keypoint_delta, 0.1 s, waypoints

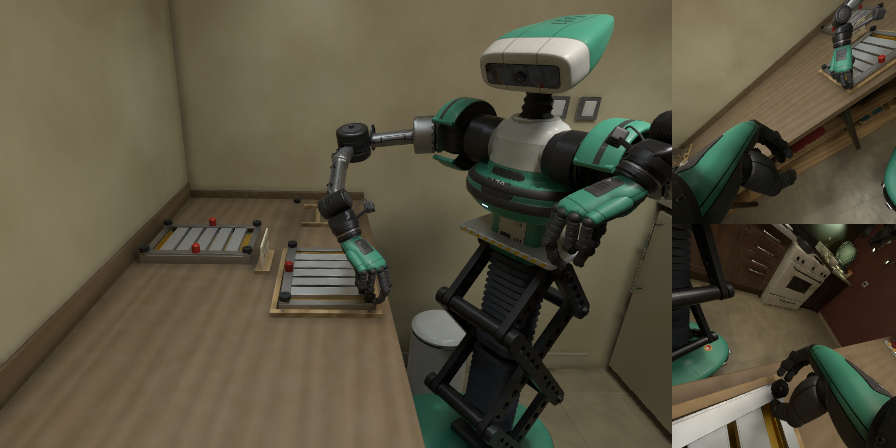R 92 524 861, 1 100 -1, 71 -1 -71, 34, tips 15 22 124, 24 72 125, 6 72 126, -10 40 66, -21 39 59. L 364 289 589, 1 100 1, 100 -1 4, 16, tips 15 -31 125, 23 -61 126, 7 -62 126, -10 -40 66, -21 -39 59. Base. Camera 573, 1 38 93, 100 -3 0

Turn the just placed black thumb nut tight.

R501500500495501503503501498t500499500i500500500m500500500r500500500l500500500 L500500501506501499497501498t500500500i500501499m500501499r500500500l500500499 B501500500
